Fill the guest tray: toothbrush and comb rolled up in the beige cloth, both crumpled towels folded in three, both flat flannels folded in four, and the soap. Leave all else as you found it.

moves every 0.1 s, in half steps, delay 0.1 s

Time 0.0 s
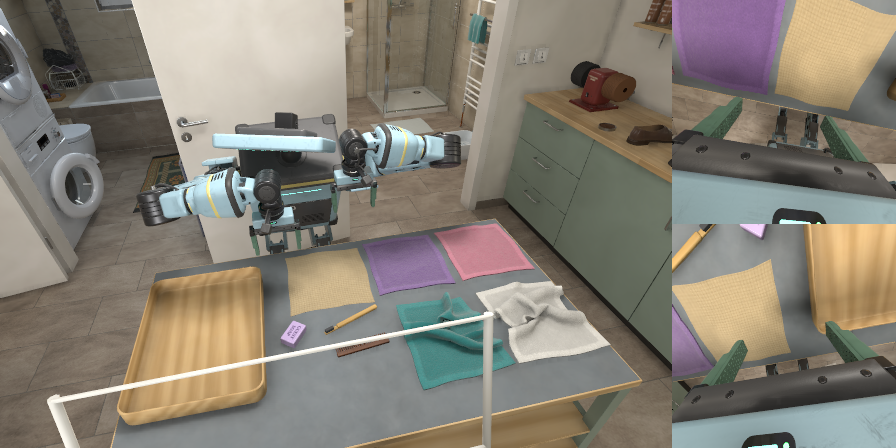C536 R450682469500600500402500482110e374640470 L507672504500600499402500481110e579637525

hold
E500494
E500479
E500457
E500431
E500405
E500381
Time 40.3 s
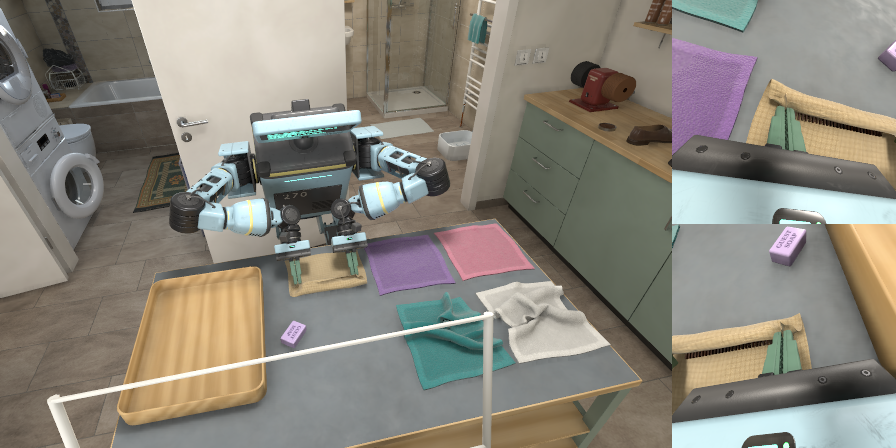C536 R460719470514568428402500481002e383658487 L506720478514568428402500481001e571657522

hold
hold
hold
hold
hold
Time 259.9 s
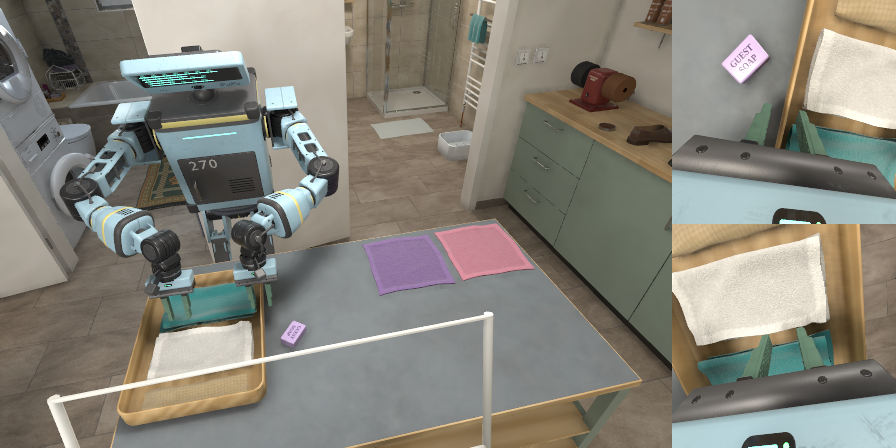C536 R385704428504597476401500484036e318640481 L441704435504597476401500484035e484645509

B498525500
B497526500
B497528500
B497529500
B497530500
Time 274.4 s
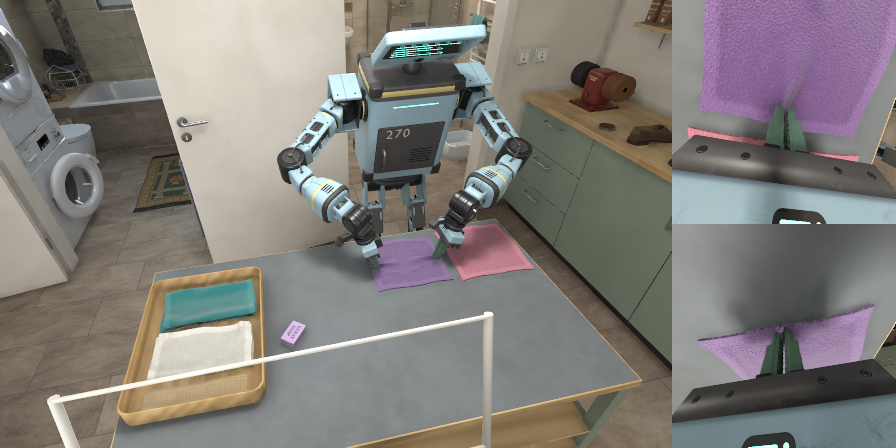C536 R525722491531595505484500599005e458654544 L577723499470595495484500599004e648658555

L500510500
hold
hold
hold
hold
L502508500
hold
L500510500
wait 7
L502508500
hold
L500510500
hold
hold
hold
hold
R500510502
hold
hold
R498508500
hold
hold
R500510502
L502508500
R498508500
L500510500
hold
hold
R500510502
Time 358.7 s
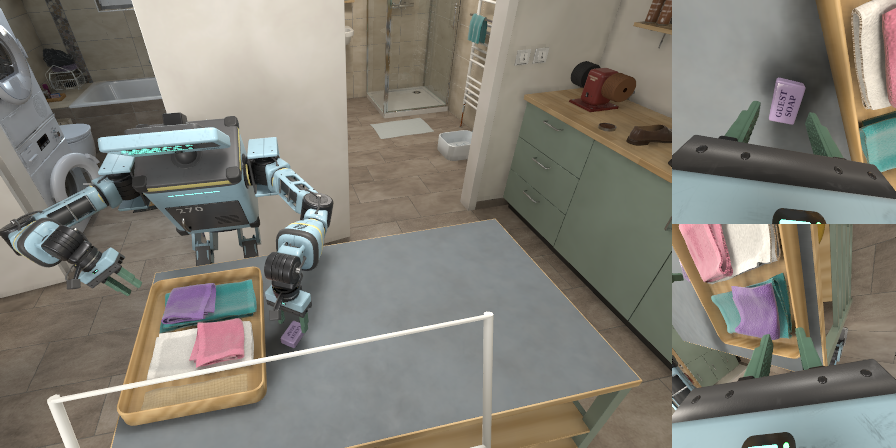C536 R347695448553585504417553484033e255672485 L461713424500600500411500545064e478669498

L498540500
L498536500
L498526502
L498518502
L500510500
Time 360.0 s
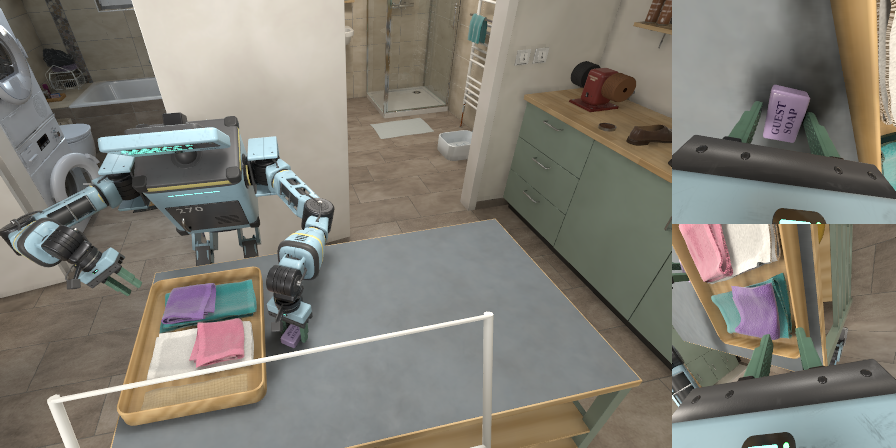C536 R347695448553585504417553484033e255672485 L461723424500600500411500545057e478675498

hold
L500500500500500500496
hold
L500500500500500500496
hold
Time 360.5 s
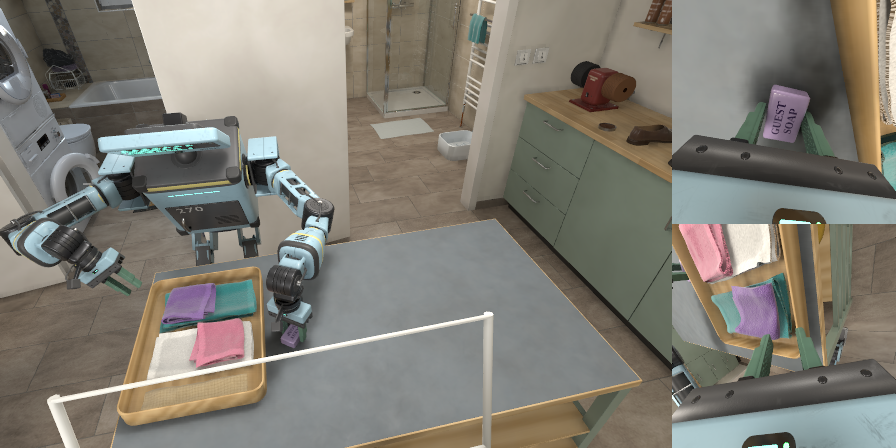C536 R347695448553585504417553484033e255672485 L461723424500600500411500545049e478675498

L500500500500500500496
hold
L500500500500500500496
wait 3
L500488500
L500476502500498500500
L498462502500496500500
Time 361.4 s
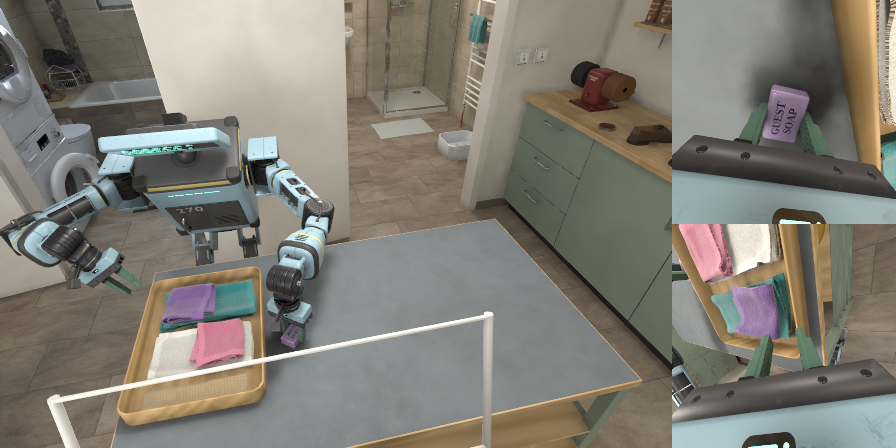C536 R347695448553585504417553484033e255672485 L461722424500600500411500545044e478675498

L498454504500496500500
L495450505500494500500e502470498
L491454509500492500500
L476460515500488500500
L461464523500482502500
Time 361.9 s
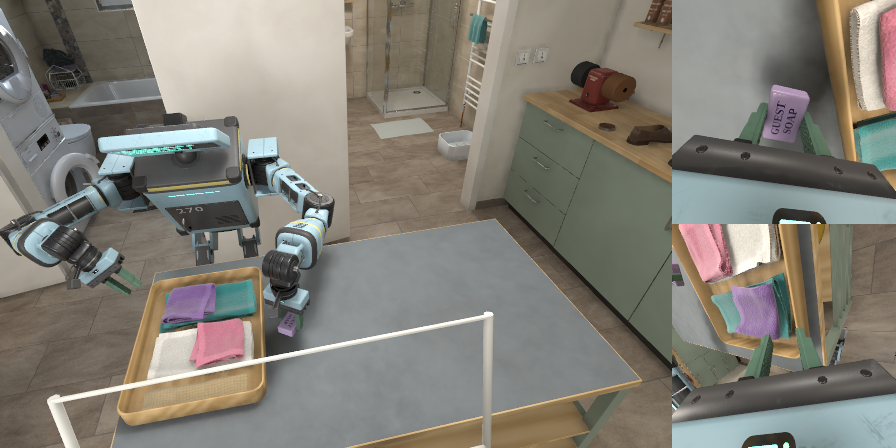C536 R347695448553585504417553484033e255672485 L460711425500600500409500541044e479669498

L446470532500478500500
L435476536502478500500
L433486538502480500500
L435494540500480500500e504492502
L434500542500478502500e505486505
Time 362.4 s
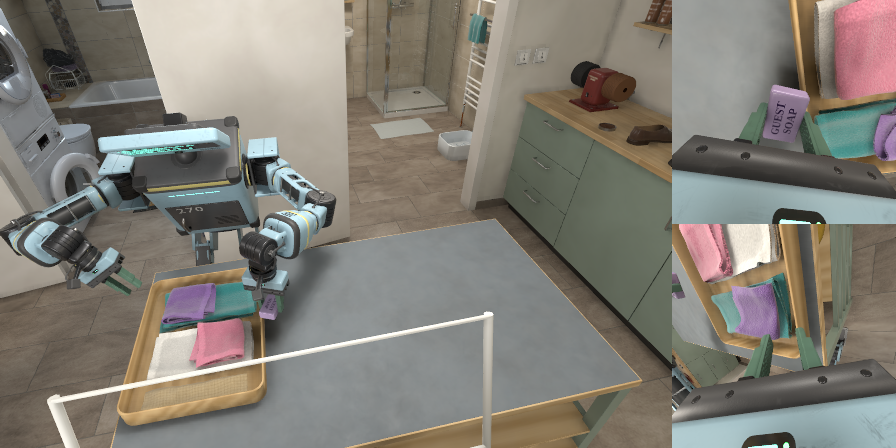C536 R347695448553585504417553484033e255672485 L445703433500600500403500523044e480668499

L430500546500478502500e500490500
L430504546502478500500
L434504544502478500500
L441504539500478500500
L449506536500478500500
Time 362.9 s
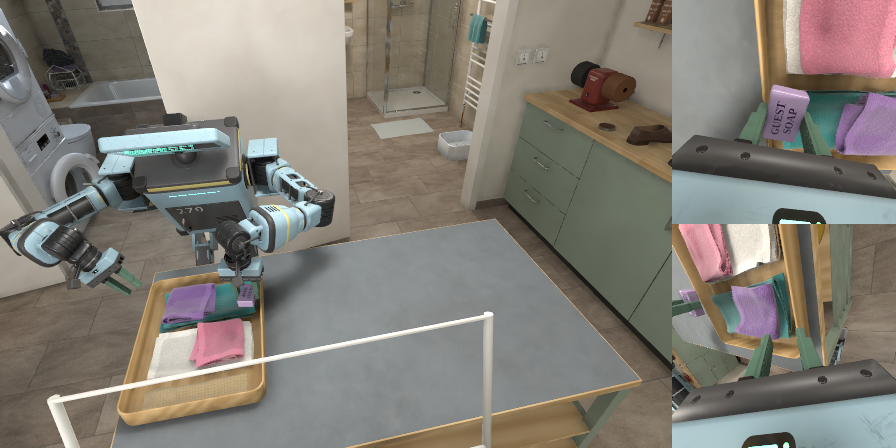C536 R347695448553585504417553484033e255672485 L426704445500600500400500503044e479667499

L460514529500484502500
L469522524502488502500
L476532517502490500500
L480538514500492500500
L489536511500494500500
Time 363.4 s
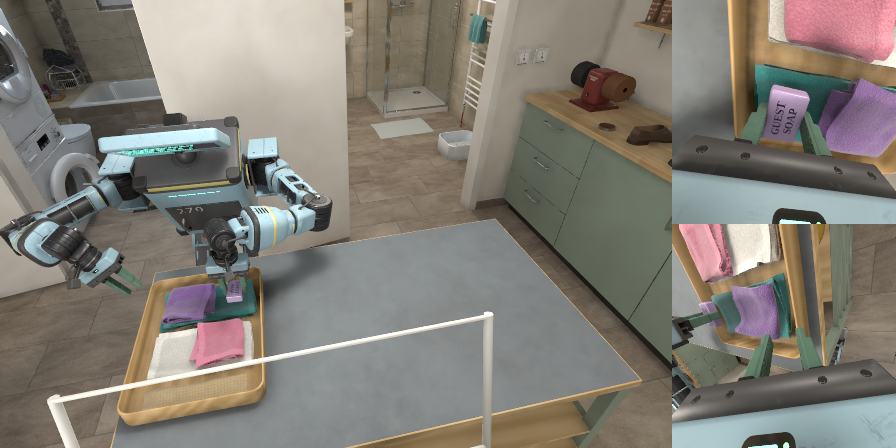C536 R347695448553585504417553484033e255672485 L417707453500600500401500489044e477670497

L495526505500496500500
L498512502
Le500494500
hold
L500500500
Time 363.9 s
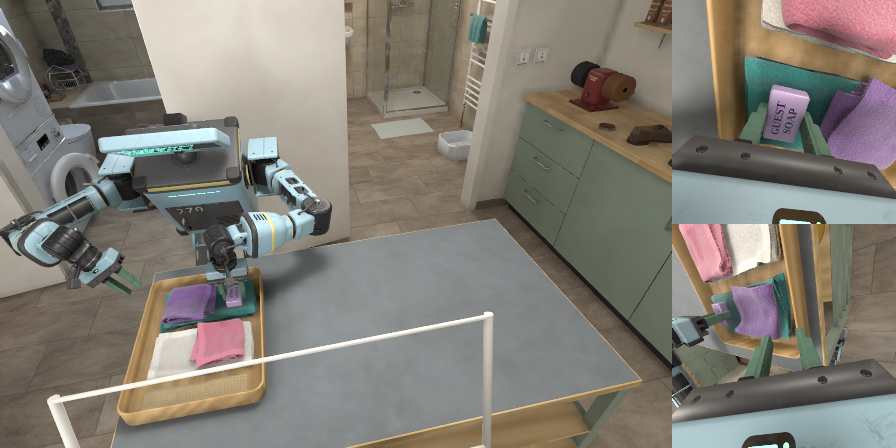C536 R347695448553585504417553484033e255672485 L414714454500600500401500485044e477672497

hold
L500504500
L500506500
L500508500
L500508500
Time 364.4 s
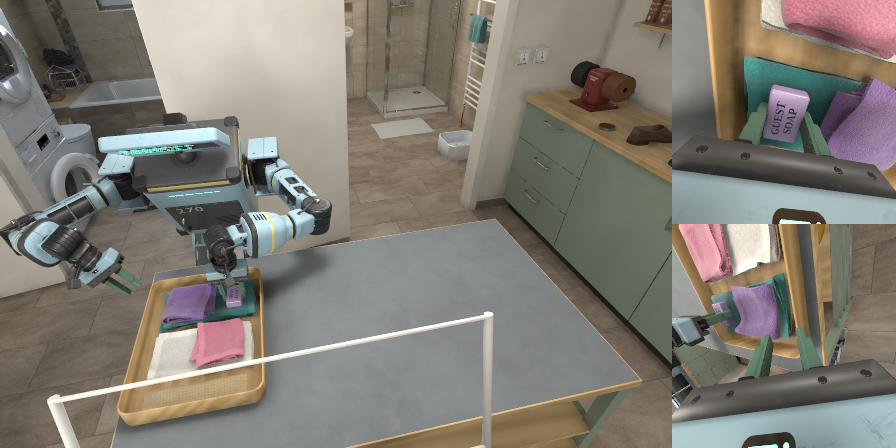C536 R347695448553585504417553484033e255672485 L414715454500600500401500485044e477673497

L500508500
L500508500
L500508500
L500508500
L500508500
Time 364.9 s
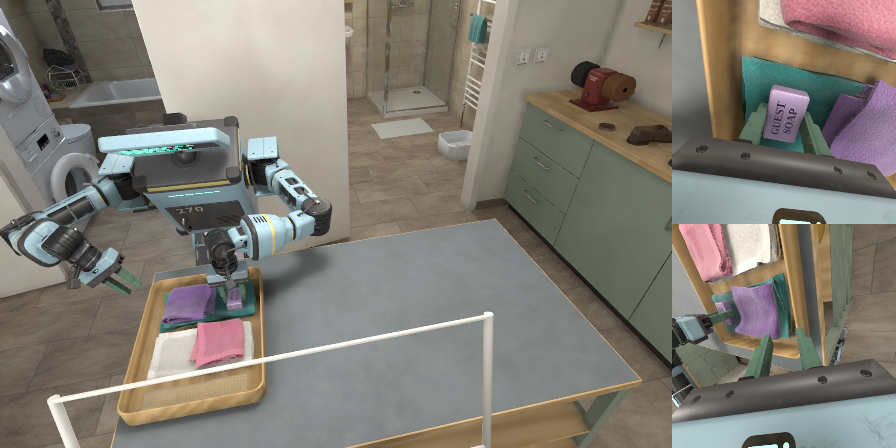C536 R347695448553585504417553484033e255672485 L414718454500600500401500485044e477674497

L500508500
L500500500
hold
hold
hold
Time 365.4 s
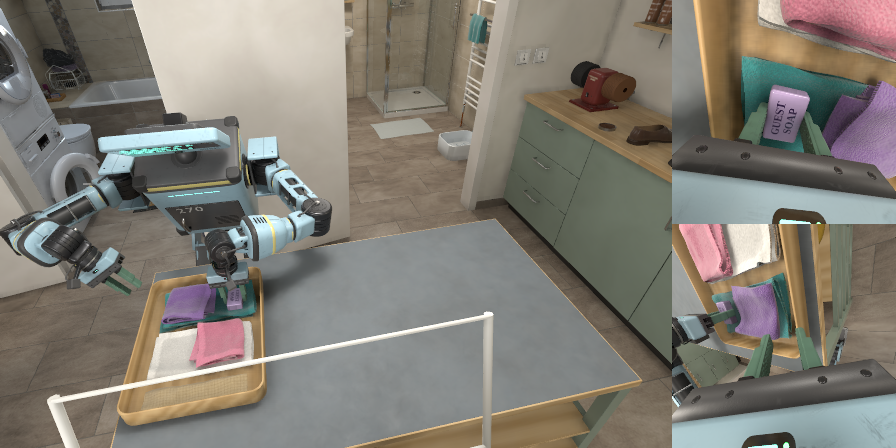C536 R347695448553585504417553484033e255672485 L414718454500600500401500485044e477674497

hold
hold
L502500500
L502500500498498500518
hold
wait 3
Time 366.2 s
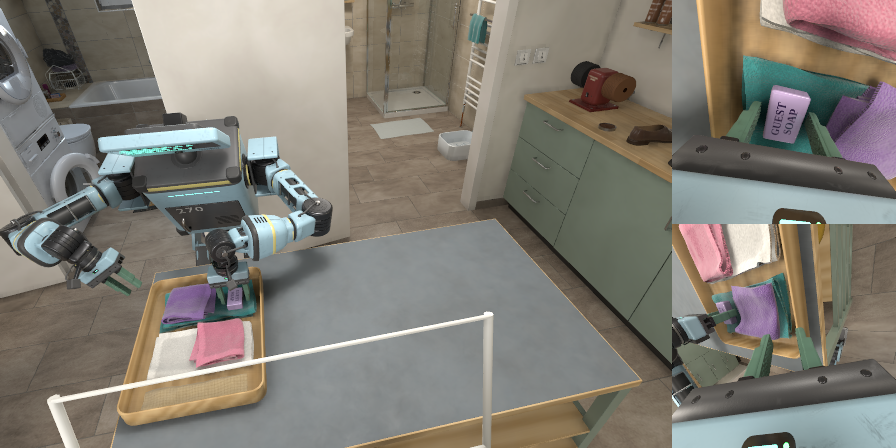C536 R347695448553585504417553484033e255672485 L414718454500600499401500484062e477674498

hold
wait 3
L500494500
L500484500
L500472500
L500462500500500502508
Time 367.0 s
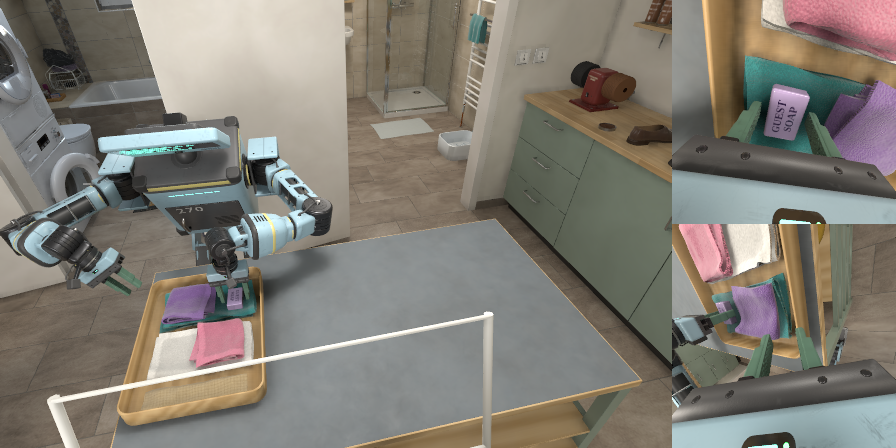C536 R347695448553585504417553484033e255672485 L414716454500600500401500484062e477674498

L500454502498500504500
L505452505495500505514
L513452512493500509500
L518454518493500511505
L520464521495500509500
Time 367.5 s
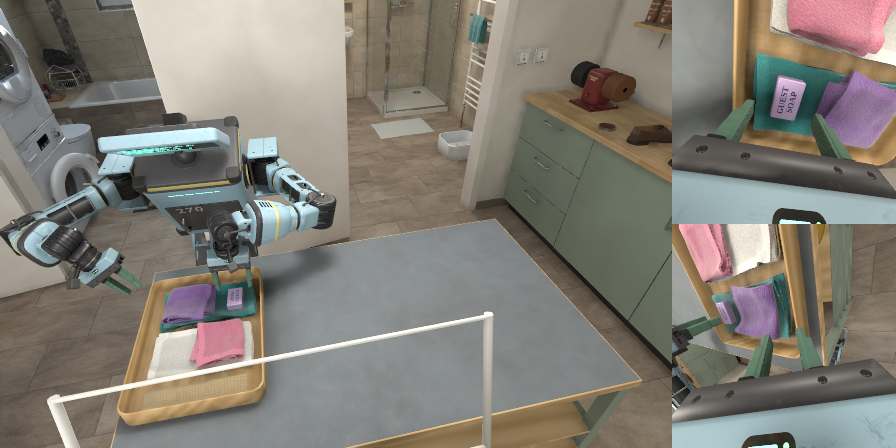C536 R347695448553585504417553484033e255672485 L416703456494600495401494484085e480669499

L516476516495500505500
L507488509
L502496502
hold
hold
R495498505498500502508 L505496509498500502503
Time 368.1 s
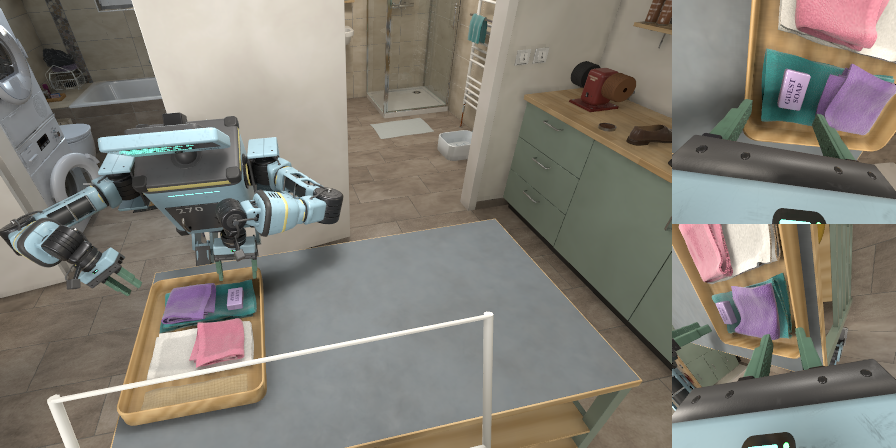C536 R347695448553585504417553484033e255672485 L419699459491599492402490484085e485668503

R490494513496502503522 L512492518496502501507
R483490522494502503500 L520488531492502503500
R478488530491502505518 L523484539490502503505e539490539
R476486533489502507500 L529480546490502503500
R474486535487502508520 L530478548488502502506
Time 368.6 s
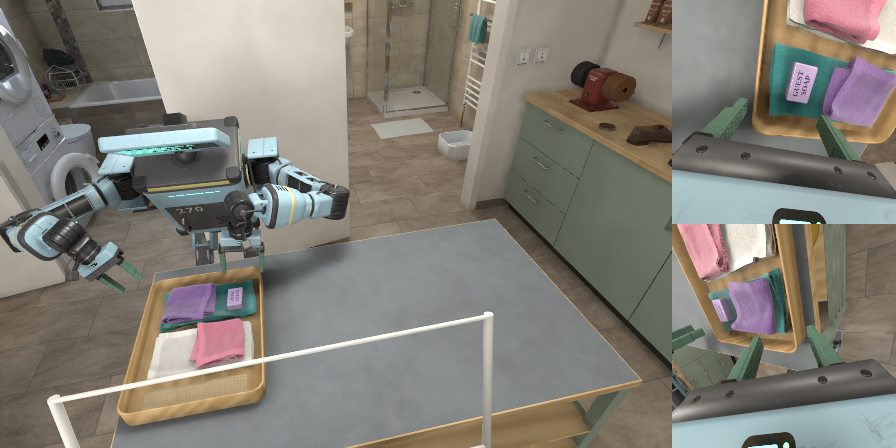C536 R343694452551586499415550482069e251670488 L423696465489599487402487486097e492667509

R474486535487502508500 L532480550487502504500
R474484535487502506517 L532480550487502504505
R474486535489502507500 L530480548488502502500
R476488531491502507507 L525482541490502503500
R481490524493502505500 L520486533494502503500
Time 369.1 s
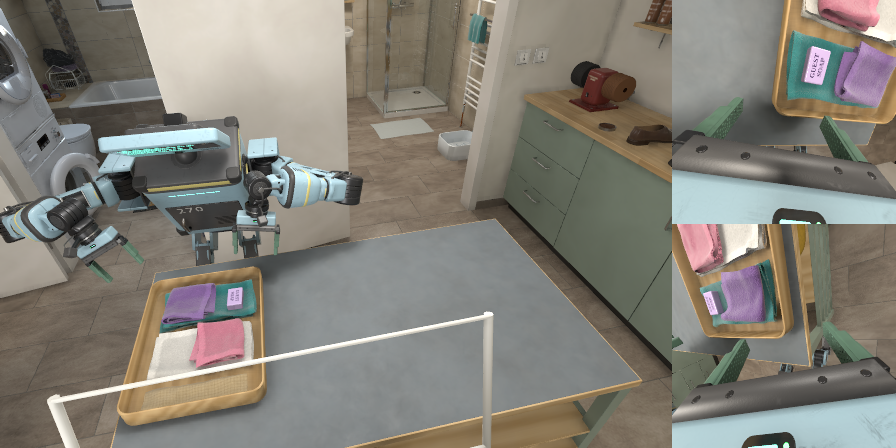C536 R336690462544589487411541479103e244667495 L431691478486596475402483490108e503666525

R488492515496502503500 L515490522496502501500
R495498507 L507494511
R498500502 L502498502
R498500500500500500500
R500500500
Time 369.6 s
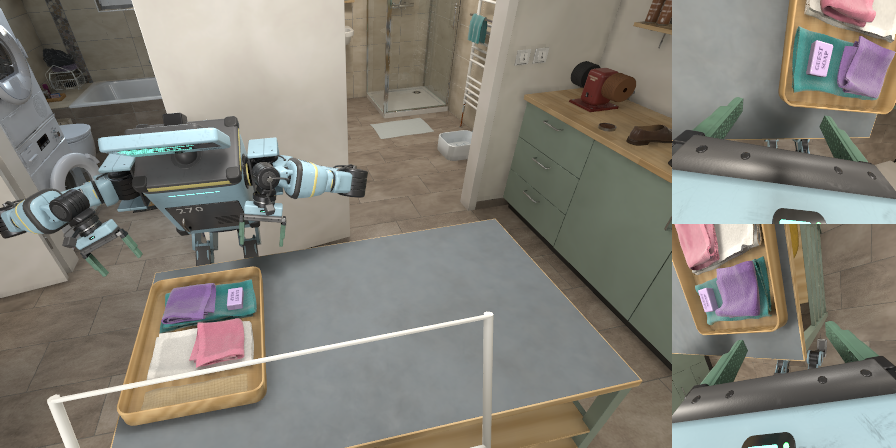C536 R333688466541589483410538478110e242666498 L434688484484594471402481492108e507665532

hold
hold
hold
hold
hold
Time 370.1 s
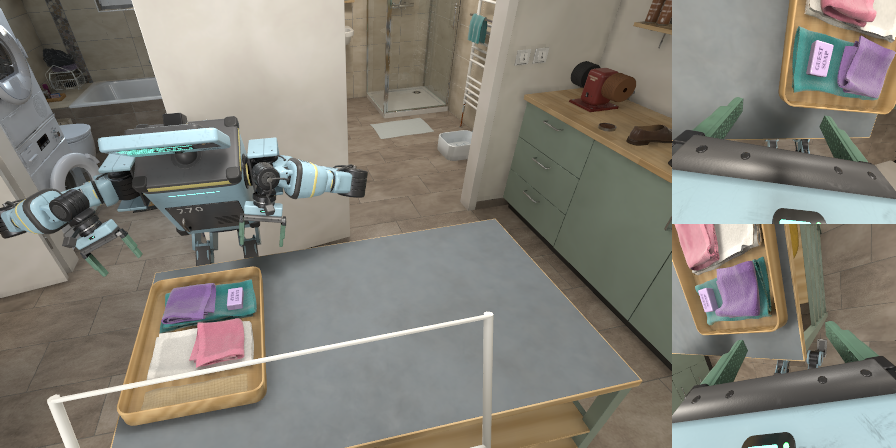C536 R333688466541589483410538478110e242666498 L434688484484594471402481492108e507665532

hold
hold
hold
hold
hold
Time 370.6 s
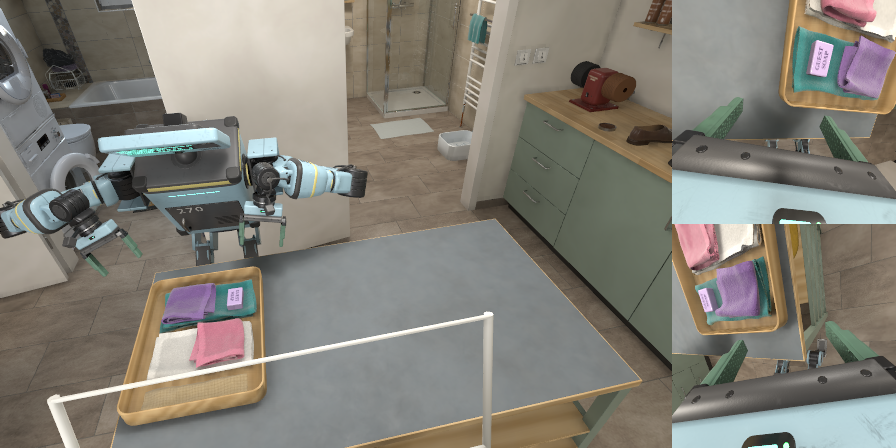C536 R333688466542589483410538478110e242666498 L434688484484594471402481492108e507665532

done
